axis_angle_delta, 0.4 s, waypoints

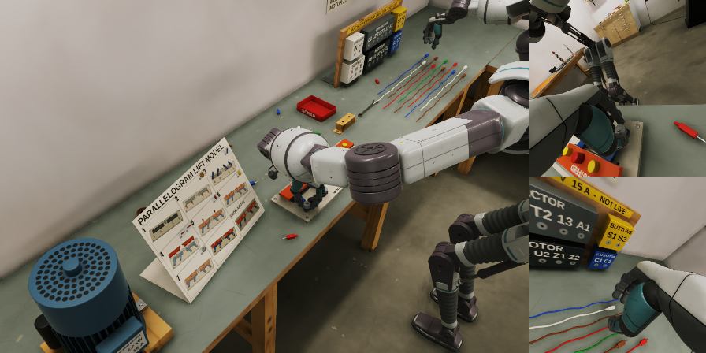R 664 -741 152, 0 0 -100, 77 -63 0, 38, tips 21 28 154, 34 87 154, 9 87 154. L 520 486 52, 1 -1 -100, 80 60 0, 15, tips 27 -39 153, 34 -78 155, 8 -71 152. Base. Camera -42 1357 1085, 49 -56 -67, -76 -65 0

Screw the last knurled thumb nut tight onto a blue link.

right position: -0.1 0.0 0.1; rotation: 0.16 -0.98 0.08 0.1; thumb: 0.0 0.0 0.0; index: 0.0 0.0 0.0; middle: 0.0 0.1 0.0
left position: -0.3 0.1 0.0; rotation: 0.11 0.09 -0.99 4.3; gripper: 0.0; thumb: -0.9 -1.9 -0.7; index: -0.2 1.4 -0.5; middle: 0.1 0.1 -0.1
base: 0.0 0.0 0.0
